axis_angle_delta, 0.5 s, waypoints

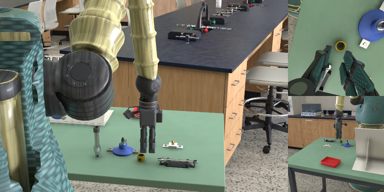R 525 -380 924, 1 0 -100, 100 -8 1, 30. Camera -848 -328 1575, 95 -3 -32, -3 -100 0

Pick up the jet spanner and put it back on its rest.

position: -2.0 -8.9 0.8; rotation: 0.04 0.08 -1.00 5.3
